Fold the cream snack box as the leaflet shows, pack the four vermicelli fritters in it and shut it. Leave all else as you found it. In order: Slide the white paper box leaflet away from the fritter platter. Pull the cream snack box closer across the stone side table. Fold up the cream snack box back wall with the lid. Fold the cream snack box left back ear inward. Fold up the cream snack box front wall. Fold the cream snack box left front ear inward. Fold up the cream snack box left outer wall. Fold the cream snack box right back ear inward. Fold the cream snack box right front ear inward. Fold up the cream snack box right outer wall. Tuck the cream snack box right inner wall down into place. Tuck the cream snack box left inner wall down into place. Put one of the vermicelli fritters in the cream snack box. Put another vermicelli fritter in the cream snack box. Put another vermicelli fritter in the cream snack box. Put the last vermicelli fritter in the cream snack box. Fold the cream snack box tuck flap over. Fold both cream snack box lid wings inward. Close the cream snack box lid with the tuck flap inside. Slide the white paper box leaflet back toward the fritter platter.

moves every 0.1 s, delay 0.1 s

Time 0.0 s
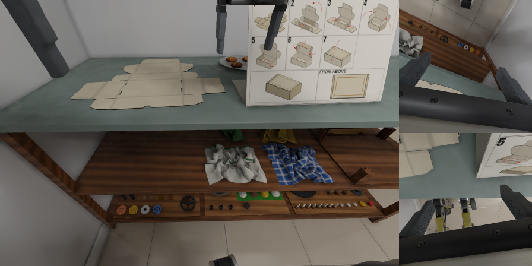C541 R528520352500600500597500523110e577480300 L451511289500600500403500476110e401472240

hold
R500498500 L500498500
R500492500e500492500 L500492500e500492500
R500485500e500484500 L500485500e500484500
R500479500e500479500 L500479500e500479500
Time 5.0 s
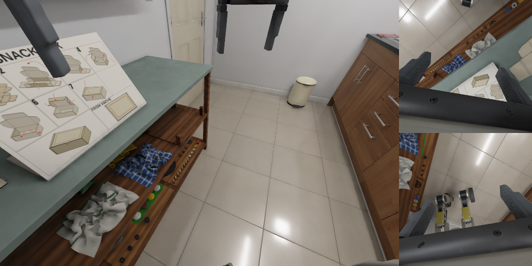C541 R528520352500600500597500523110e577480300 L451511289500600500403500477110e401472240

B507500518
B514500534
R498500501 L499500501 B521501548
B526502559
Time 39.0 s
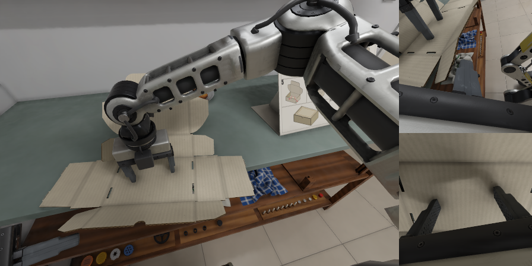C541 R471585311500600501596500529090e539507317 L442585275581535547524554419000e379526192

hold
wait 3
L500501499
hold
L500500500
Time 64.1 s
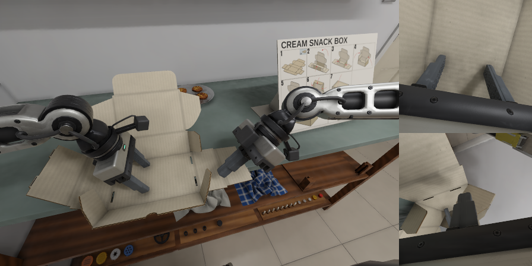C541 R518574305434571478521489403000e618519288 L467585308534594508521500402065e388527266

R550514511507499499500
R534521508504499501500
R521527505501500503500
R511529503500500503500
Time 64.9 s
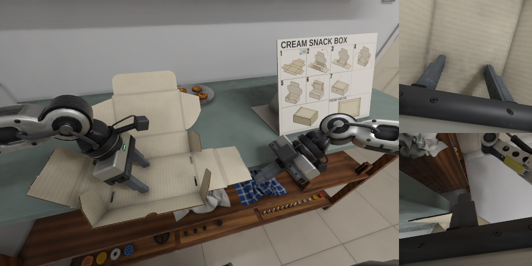C541 R540591309431570485521500402000e627529270 L467585309534594508521500402065e387527266

R480486497501500495500
R481477497501500493500
R479474498502500492500e493492518
R475478499502500493500e487492526
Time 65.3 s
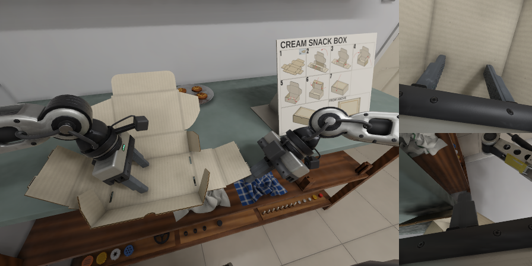C541 R532585308436576486521500402000e624527276 L466585309533594508521500402065e387527266

R473484502501500494500e483488531
R470486506500500497500
R471487506500500498500
R473488506
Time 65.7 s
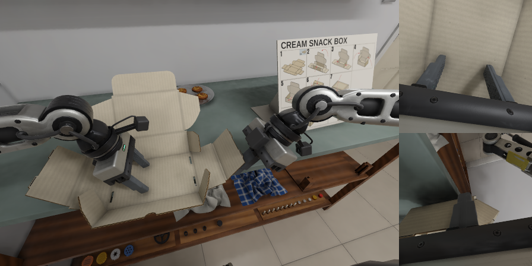C541 R522576308443581487522500402000e619522287 L467585309534594508521500402065e388527266

R472489505
R470493501
R469499500
R472505500e475489521
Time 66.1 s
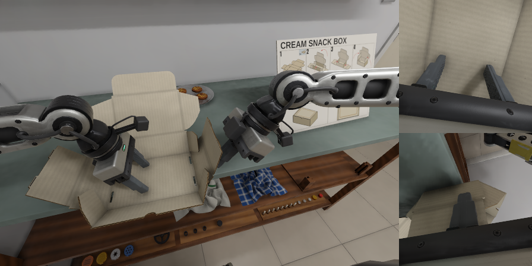C541 R509571309444582487522500402000e609517298 L466585309533594508521500402065e387528266

R479509501e479490516
R491511504500501498500e489498509
R504504504
R522504508
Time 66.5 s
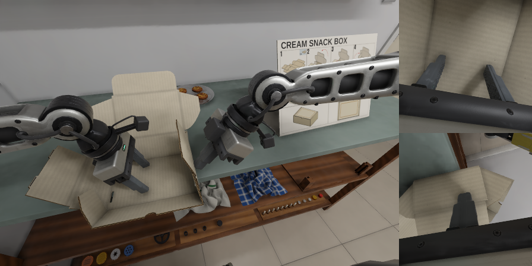C541 R501571308444582487522500402000e602513304 L467585309534594508521500402065e388527266

R535504510
R537504512
R532504512501499500500
R525503512503498499500
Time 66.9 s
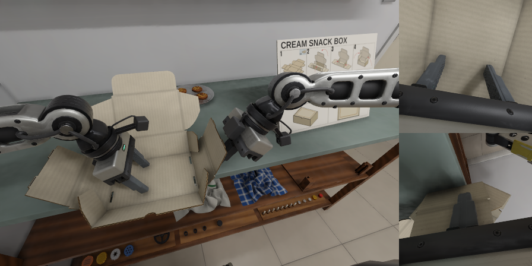C541 R513573311444582488521500402000e612518296 L467585309533594508521500402065e388527266

R519503511506495499510
R515503511510491499508
R514503512515488498511
R512503513520484497500
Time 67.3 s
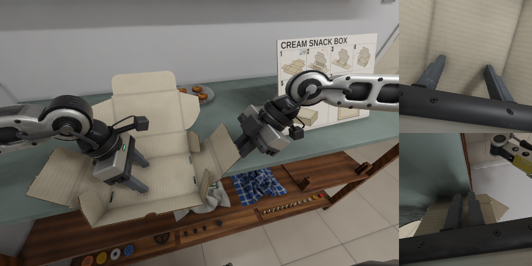C541 R522574316445583491529509405006e617521290 L467585309533594508521500402065e388527266

R510502513524480497510
R508502514529476497500
R506502515534473497510e507501488
R503502515537470496500
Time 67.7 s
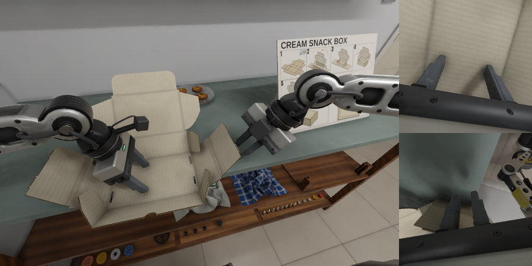C541 R527574321449586507556539426020e619522286 L467585309533594508521500402065e388527266

R501502516540468495511
R498502517541466495500
R496501515538468496500
R497501509523481498500
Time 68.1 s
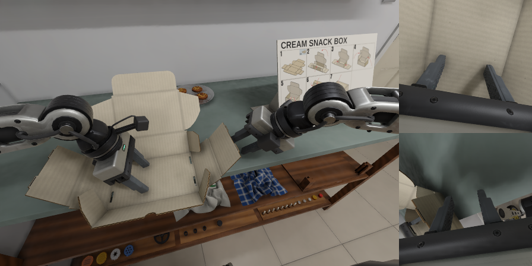C541 R527575328445577531580560492040e622525280 L467585309533594508521500402065e388527266

hold
hold
hold
hold
hold
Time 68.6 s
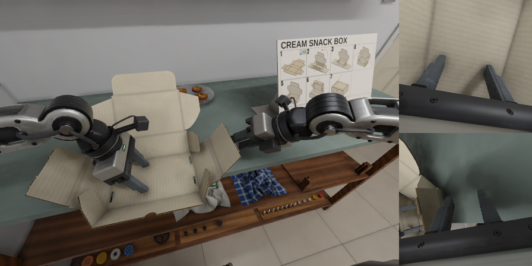C541 R527575330440571537580558517040e624526278 L467585309533594508521500402065e388527266

R500501502
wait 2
L501509500
L499497499
L496482500500500501508
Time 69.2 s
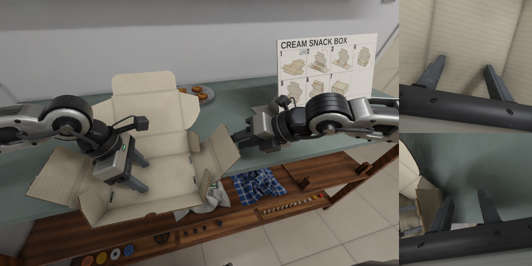C541 R527575330440572537580558517040e623526279 L467585309533594508521500402065e388527266

R500500500 L489463503498500502500
L482455505495500503523
L475459507494499504500
L470468506494499504537e498483494
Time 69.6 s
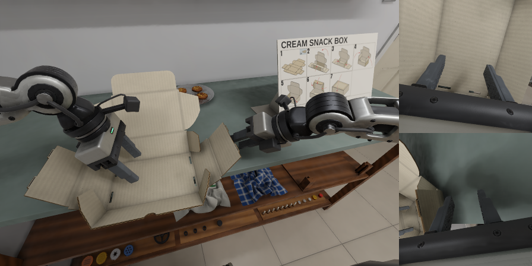C541 R527575330440572536580558517040e623526278 L462572309531595504521497402065e387522264

L466482501496500503500e492490486
L464496496498500501506
L469504494
L477506495
